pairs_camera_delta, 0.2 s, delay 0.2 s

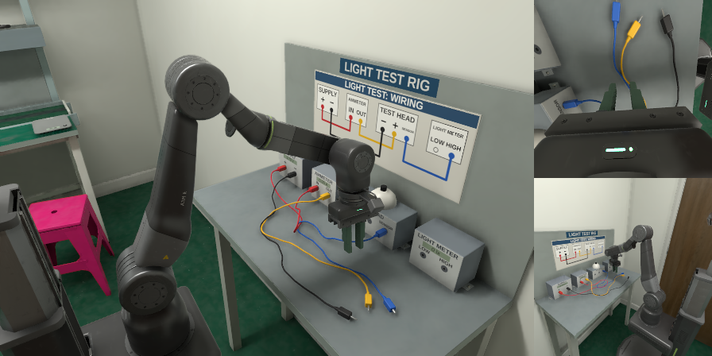R 210 162 902, 10 92 37, -90 24 -37, 24. Base. Camera 1537, -4 -87 -49

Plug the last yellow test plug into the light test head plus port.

position x=+17 y=+48 z=-66 rotation rx=+0.8 ry=+25.8 rz=+14.4 | base forward=+0 left=+0 turn_left=+0.0
